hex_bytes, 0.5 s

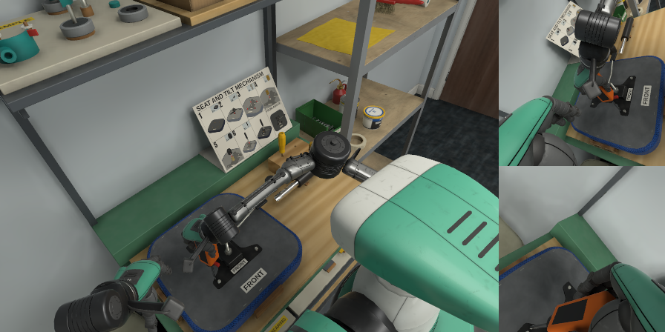R -182 751 467, 7 99 9, -82 1 57, 35, tips 13 18 124, 23 67 125, 5 69 126, -11 70 121, -28 86 110. L -224 609 272, 0 100 1, -2 1 -100, 96, tips 15 12 123, 21 -106 124, 4 -106 125, -13 -107 122, -28 -104 102. Base. Camera 1027, -5 69 72, 100 8 0

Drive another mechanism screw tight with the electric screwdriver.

81C79A81A7DF788806CA281680C7F2800800800800800800800800800800800800800800800800800800000800800800800800800800800800800800800800800800800800800
